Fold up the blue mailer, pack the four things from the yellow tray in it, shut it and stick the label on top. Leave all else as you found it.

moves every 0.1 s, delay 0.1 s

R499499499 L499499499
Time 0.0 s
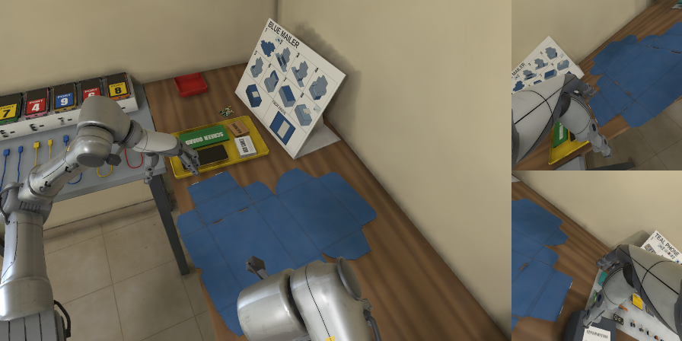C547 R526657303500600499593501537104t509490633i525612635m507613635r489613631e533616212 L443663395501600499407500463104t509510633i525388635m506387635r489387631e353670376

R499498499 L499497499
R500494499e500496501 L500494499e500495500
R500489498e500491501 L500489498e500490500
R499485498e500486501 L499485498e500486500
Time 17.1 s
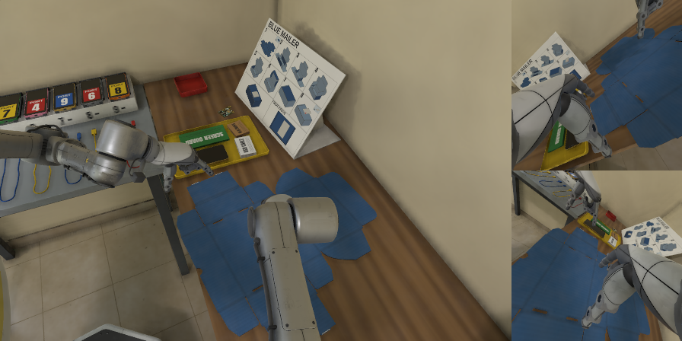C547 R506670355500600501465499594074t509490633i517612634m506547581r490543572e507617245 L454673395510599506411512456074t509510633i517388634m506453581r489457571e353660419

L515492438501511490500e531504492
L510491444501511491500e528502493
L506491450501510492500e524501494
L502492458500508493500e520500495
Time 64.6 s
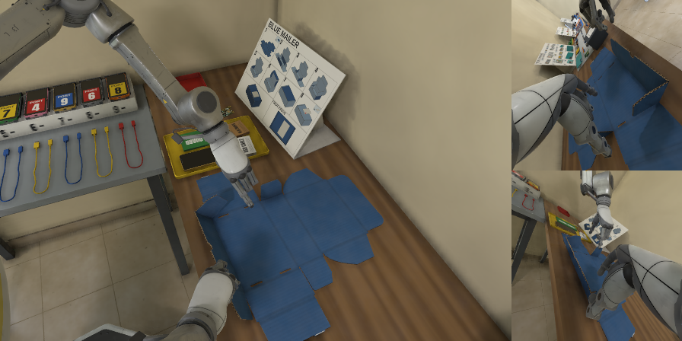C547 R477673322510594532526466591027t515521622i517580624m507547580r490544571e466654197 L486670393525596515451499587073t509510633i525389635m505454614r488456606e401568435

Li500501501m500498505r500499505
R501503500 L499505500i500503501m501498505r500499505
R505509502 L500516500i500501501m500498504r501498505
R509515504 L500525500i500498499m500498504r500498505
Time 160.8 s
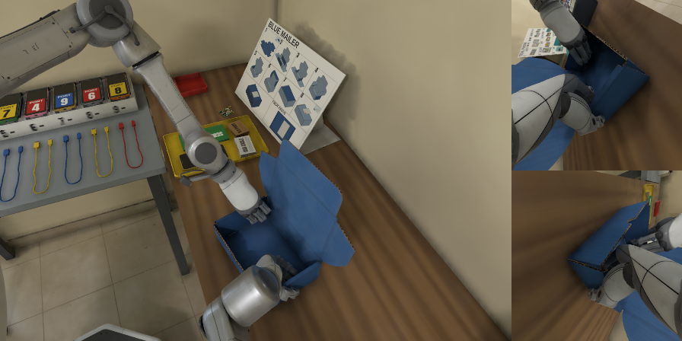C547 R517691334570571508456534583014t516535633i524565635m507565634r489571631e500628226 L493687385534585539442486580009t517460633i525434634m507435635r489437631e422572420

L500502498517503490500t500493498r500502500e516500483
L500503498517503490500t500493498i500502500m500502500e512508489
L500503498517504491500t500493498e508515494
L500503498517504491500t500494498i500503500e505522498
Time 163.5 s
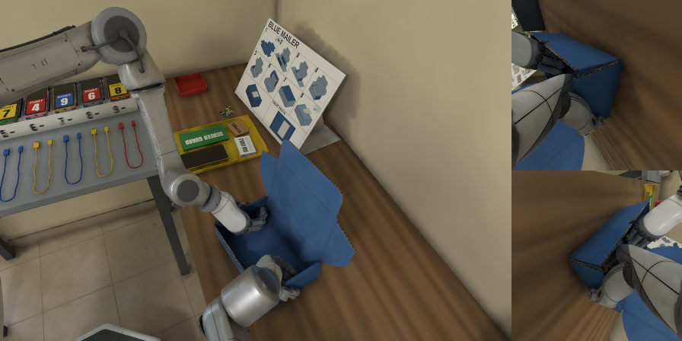C547 R517691333570571507456535583014t516535633i524565635m507565634r489571631e500628226 L494689385555554564449461577008t517462633i525435635m506440634r489440631e425584419

Rt500506499 L502515502493496488500t501490498e473551523
Rt500506499 L502515502493497487500t501490498e472551520
Rt500506499 L502516502494497487500t501490497i499503499e475549514
Rt500506499 L502514501495497488500t500492498i499502499e481541508
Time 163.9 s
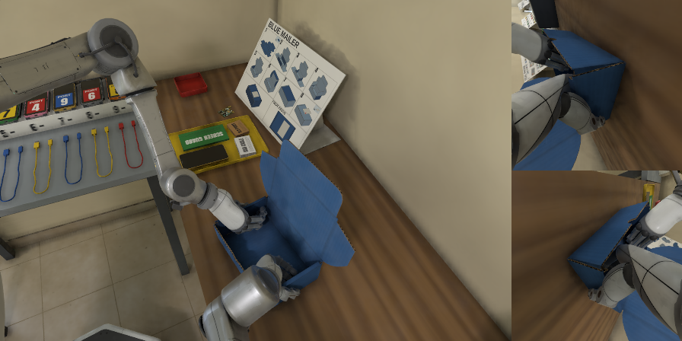C547 R517691333570571507456535583015t516534633i524565635m507565634r489571631e500628226 L494691385559558556444480580007t517460634i525437635m506439634r489440631e412598429

Rt500506499 L501512501t500493498
Rt500506499 Lt500494498i500499500
Rt500506499 Lt500494498
Rt500506499 L501512501504500494500t500493498
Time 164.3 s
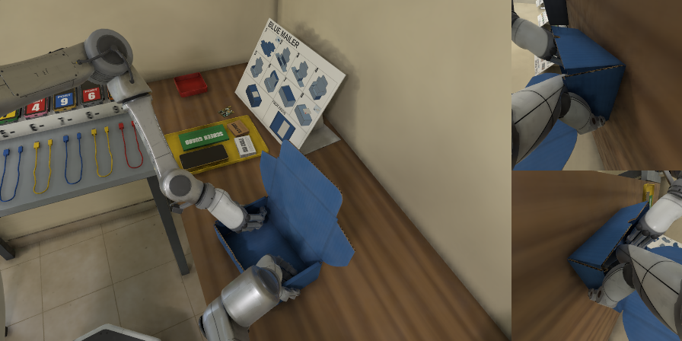C547 R517691333570571507456535583014t516535633i524565635m507565634r489571631e500628226 L494691385560559554442487580008t517462634i524437634m506439634r489440631e410601430

Rt500506499 Lt501491498i500502500
Rt500506499 Lt501490497
Rt500506499 Lt501490497
Rt500506499 Lt501491497
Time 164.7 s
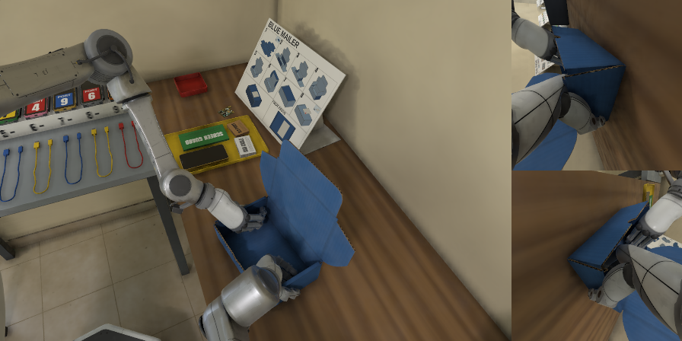C547 R517691333570571507456535583014t516535633i524565635m507565634r489571631e500628226 L494691385560559553442487580007t517462634i524438634m506439634r489440631e410601431

Rt500506499 Lt500493498i500500499
Rt500506499 L501514502504500494500t500494499i500499500
Rt500506499 L501516502503500493500t500494499
Rt500506499 L501517503502500493500t501492498i500501500
Rt500506499 L501519503503500492500t501492498
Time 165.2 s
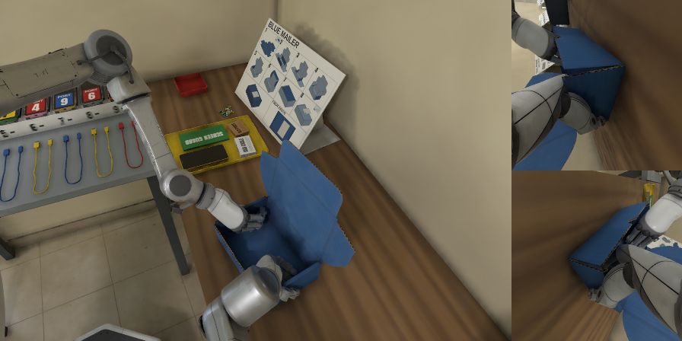C547 R517691333570571507456535583014t516535633i524565635m507565634r489571631e500628226 L494691384560560552441489580008t516462634i524437634m506439634r489440631e409602431

Rt500506499 Lt501493498i500501500
Rt500506499 Lt500494498i500499500m500499500
Rt500506499 Lt500494498
Rt500506499
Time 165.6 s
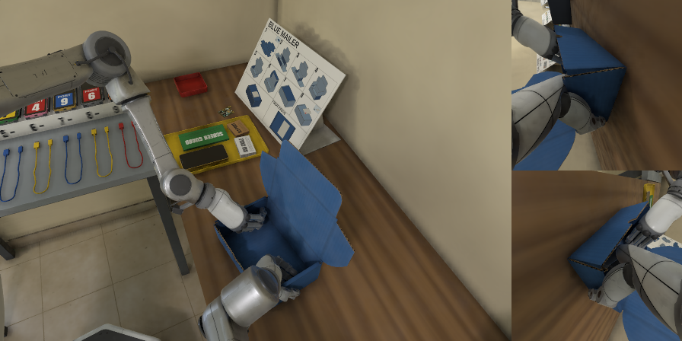C547 R517691333570571507457535583014t516535633i524565635m507565634r489571631e500628226 L494692384560561551441490580009t516463634i524437634m506439634r489440631e409602431

Rt500506499 Lt501492498i500501500m500501500
Rt500506499 Lt501489497i500502499
Rt500506499 Lt501487496i500504499m500503499
Rt500506499 L501518504t502481494i499506498m500504499
Rt500506499 L501519503t502481493i499506498m500504498
Rt500506499 L501520503t502481493
Rt500506499 L501521503t502482493
Rt500506499 Lt502482494
Rt500506499 Lt502482494
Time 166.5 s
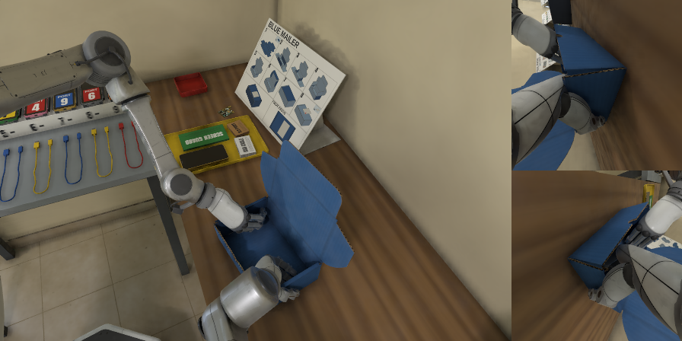C547 R516691333570571508457534583014t516535633i524565635m507565634r489571631e499628226 L494692384560562551441491580006t517461634i524439634m506439634r489440631e409602431

Rt500506499 Lt502482494
Rt500506499 Lt502481494
Rt500506499 Lt502481493
Rt500505499 Lt502481493
Rt500505499 Lt501486495i500504498m500502499
Rt500505499 L501520503t500495499i500501500m500501500
Rt500505499 L501519503t500501500i500499500m500499500
Rt500505499 L500517503r500499500
Rt500505499 L501515503i500499500m500499500r500498500
Lt500500499i500499500m500499500
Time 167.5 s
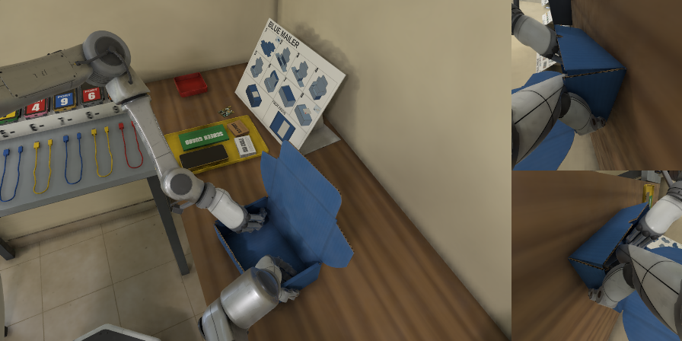C547 R516691333570571508456534583014t516535633i524565635m507565634r489571631e499628226 L494692384560562551441491581010t516464634i524438634m506438634r489439631e408602431

Rt500505500 Lt500502500i500497500m500497500r500496500
Rt500505500 L501515503t499506500i500492501m500492500r500491500
Lt499508500i500491501m500491501r500490500
Rt500506499 Lt499507500m500493501r500492500
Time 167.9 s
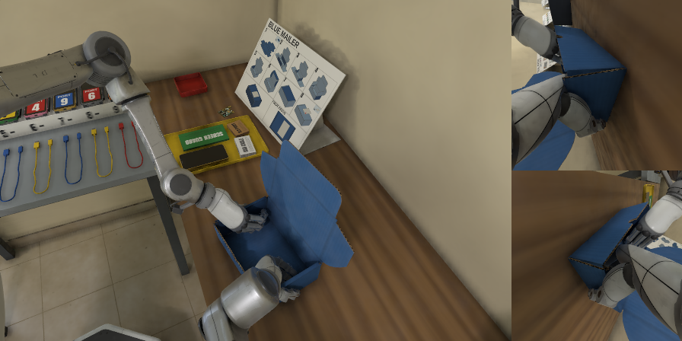C547 R517691333570571508456534583015t516534634i524565635m507565634r489571631e499628226 L494692384560561551442491581023t515470634i524431635m506431634r489431631e408603431

Rt500506499 L500514504t499505500i501497501
Rt500506499 L500510504m500498500
Rt500506499 L500504503t500500501
L500497503505500493500t500499500e499504500
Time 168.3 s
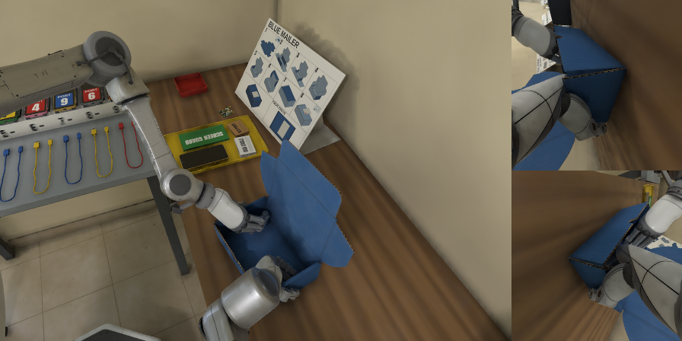C547 R517692333570571508456534583014t516535633i524565635m507565634r489571631e499628226 L494691385561560552441490580032t514475634i525427636m506427635r489427631e408603432

L499492502503500494500t500498500
L499492500t500497500
Lt500498500i499503499r500501500
Lt500494499i499505499m500501500r500504500
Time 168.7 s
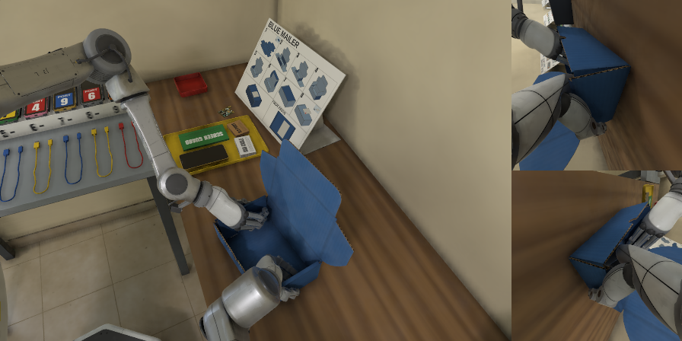C547 R517692334570571508456534583014t516535633i524566635m507565634r489571631e499628225 L494689385563556553441491580030t515473634i525426636m506427635r489427631e407601432

Lt500496499r500506500
hold
Lt499499500i500504499m500501500r500503500
Lt499499500
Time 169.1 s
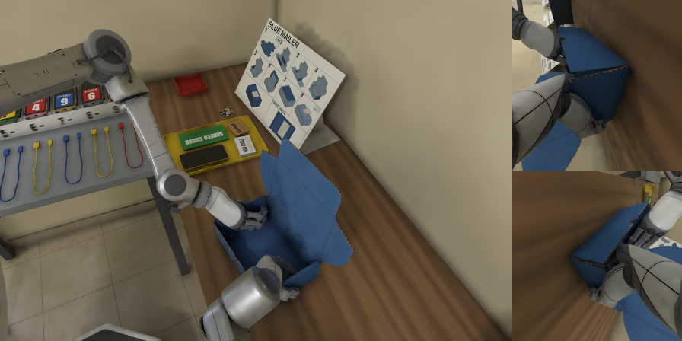C547 R517692334570571508456534583013t516536633i524566635m507565634r489571631e499628226 L494688385564556553441491580025t515469634i525429635m506428635r489433631e407602432

Lt499499500r500501500
L500501501t499500500i500502500r500501500
L501503501t499501500
Lt499501500i500501500
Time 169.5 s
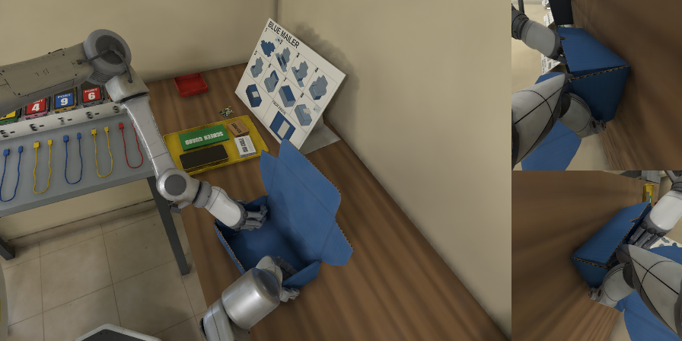C547 R517692333570571508456534583013t516537633i524565635m507565634r489571631e499629225 L494689385564556553441491580024t515469634i525430635m506429635r489434631e407602432

Lt499501500
Lt499501500
Lt499501500
L501499501501499499500t499495499i500503499m500501500
L501495501501500495500t501483496i499509498m500504499
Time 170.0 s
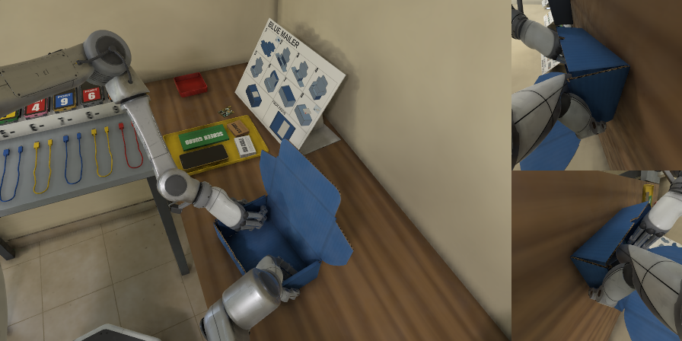C547 R517692333570571508456534583013t516537633i524566635m507565634r489571631e499628225 L494689385564555554441491580025t515470634i525430635m506429635r489434631e407602432

L500491500502500491500t502471490i498516495m500508497
L499489501502500490500t502472489i498518494m500508497
L499487499501501492500t500483493i499510496m500504498
L500487497502501494500t499487495i499507498m500503500r500504500
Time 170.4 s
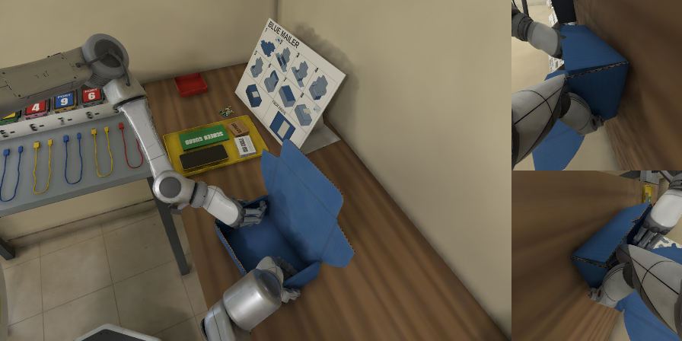C547 R517692333570571509455533583014t516535633i524566635m507565634r489571631e499628224 L494685386570547554440497580005t517459632i525439633m506436632r489434631e404605434

L500489497503501495500t498492497i499504499m500501501e501498500
L500494498t497497499i500502500m500500501e502499499
Lt496501501i500499501m500499501e501501499
Lt496502501i500498501m500498501
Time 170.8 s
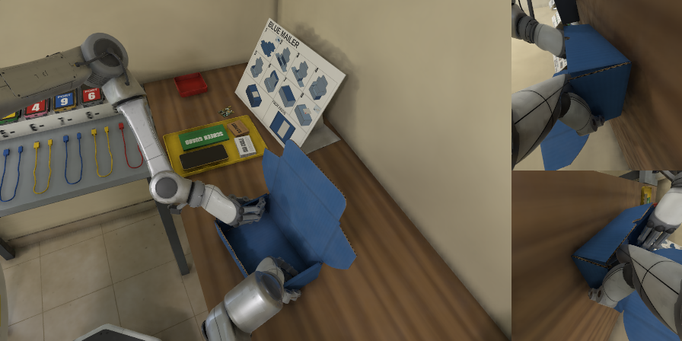C547 R517692333570571510455533583014t516536633i524566635m507565634r489571631e499628224 L494682385572543555440497580009t517461633i525437634m507436634r489438631e404605434

L500499500500500499500t497502500m500497501
Lt498501500i500500499
Lt498501500i500501500
L500501501t498500500i500501500m500499500
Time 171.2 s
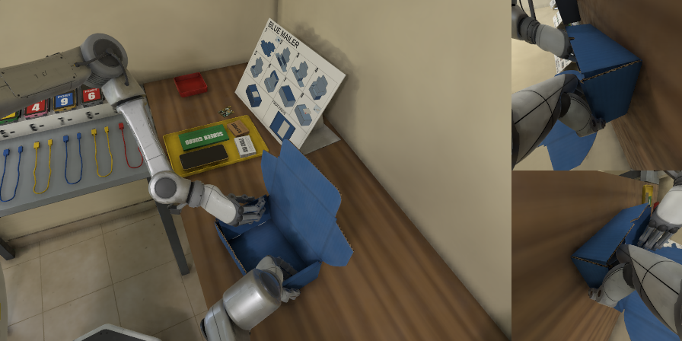C547 R517692333570571509456533583013t516536633i524565635m507565634r489571631e499628225 L494681385572542555440498580017t516467634i525433635m507433635r489438631e404605434

Lt499500500i500501500
Lt502489500i500507499m500490500r500510495
Lt502487500i501508499
Li501507500m500490501
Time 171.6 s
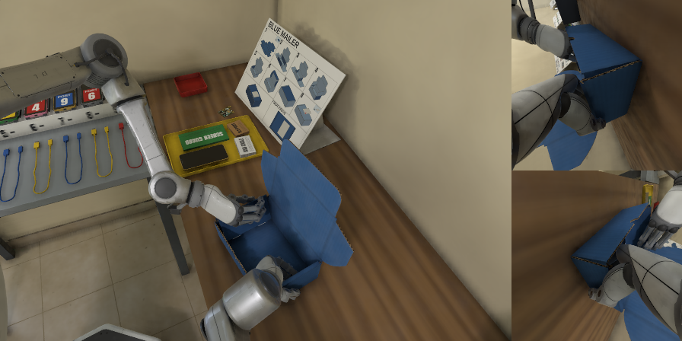C547 R517692333570571509456533583013t516536633i524565635m507565634r489571631e499629225 L494681385572542555440498580017t516464635i526435636m507426635r489446627e404605434

Lt501491499r500503498
Li499506499
hold
hold
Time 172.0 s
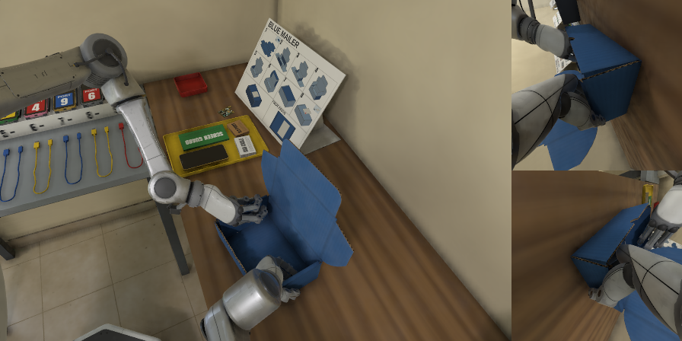C547 R517692333570571509456533583013t516536633i524565635m507565634r489571631e499628225 L494681385572542555440498580017t516462636i527436637m507421636r489448626e404605434

hold
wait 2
L501505500
L501508500
L501510500
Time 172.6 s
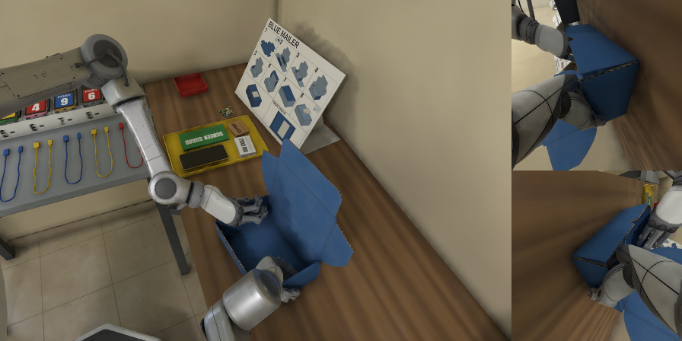C547 R517692333570571509456533583013t516536633i524565635m507565634r489571631e499629225 L494683385572542555440498580017t516462636i526438636m507421636r489448626e404606433

L501511500
L501511500e503505497
L500511500
L500511500i500504499r501499502
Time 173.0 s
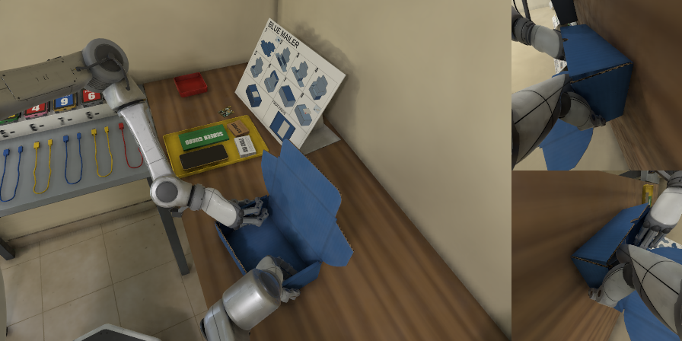C547 R517692333570571509456533583013t516536633i524565635m507565634r489571631e499628225 L495684385573541555440498580017t516463636i526440636m507421636r488449625e405608433

Li500505499
hold
Lr501498503
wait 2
L498514501
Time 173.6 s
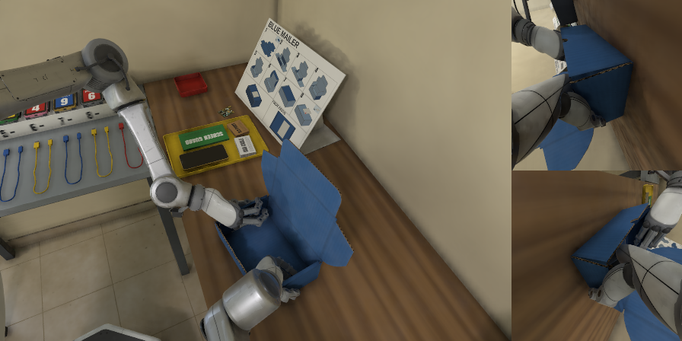C547 R517692333570571509456533583013t516536633i524565635m507565634r489571631e499629225 L495684385573540555441498581017t516464636i527441636m507421636r489450626e404608433

L498515500
L498517500
L498519500
Lr500498500
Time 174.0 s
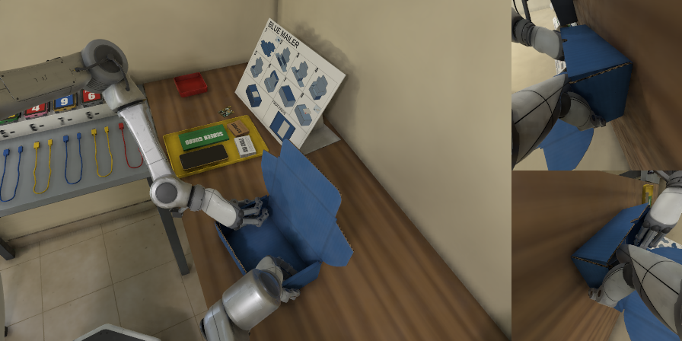C547 R517692333570571509456533583013t516536633i524565635m507565634r489571631e499629225 L495684385573540555441498581017t516464636i527441636m507421636r489450626e404608433

Lr500496501
Lr500495501
Lr500494503
Lr501494504
Lr502494504
Lt499508500i501493501r502496504
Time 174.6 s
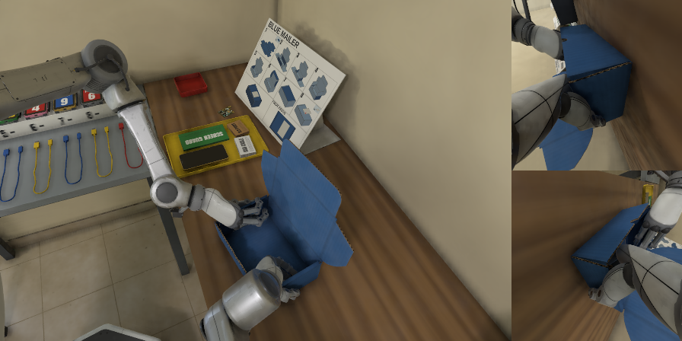C547 R517692333570571509456533583013t516536633i524565635m507565634r489571631e499629225 L495684385573540555441499580017t516463636i527441636m507421636r488449624e404608433

Lt498513499i499493501
Lt498511498i498492500r502497503
Lt498513498i500493500
Lt497518497i502492500r501495504
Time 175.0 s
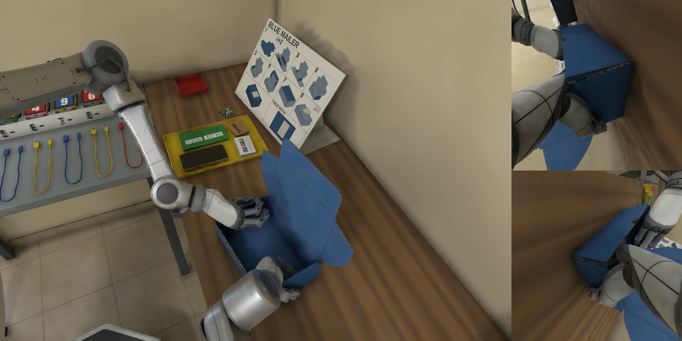C547 R517692333570571509456533583013t516536633i524565635m507565634r489571631e499629225 L496684385573540555441498580033t514476635i526432636m507421636r489452623e405609432

Lt497519499r500492505
Lt498509501r499490506
hold
Lt500499501i501500500r500495504
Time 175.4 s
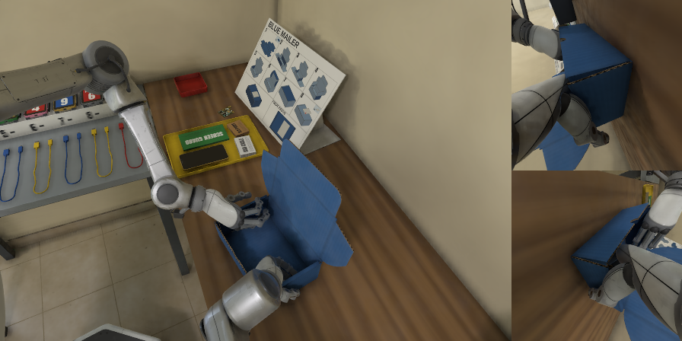C547 R517692333570571509456533583013t516536633i524565635m507565634r489571631e499629225 L495685385573539556440498580052t512492635i528426637m507421636r488451624e405609432

Lt500501501r501493505
Lt500501500
Lr502492505
hold
L496517500r502491505
L496512500
L496506500r501490506
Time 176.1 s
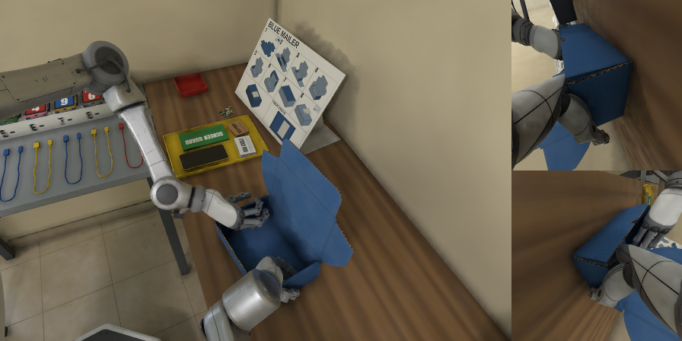C547 R517692333570571509456533583013t516536633i524565635m507565634r489571631e499629225 L495684385573539556440498580052t512492635i529426637m507421636r489450624e405609432

L497500500r501490506
L498494500r499490505e501489502
L499494500r498491505e502491501
Li499499500r498500500e500496501
